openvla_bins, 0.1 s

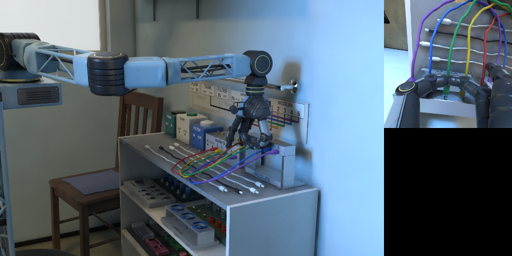R 203 65 1480, 0 98 21, -55 -17 82, 0, tips 0 -10 158, 30 94 176, 0 7 160, -30 97 175. Camera 491, 0 -98 -21

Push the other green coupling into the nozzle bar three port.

128 128 128 128 128 128 0 128 127 129 128 130 128 128 129 129 128 130 127
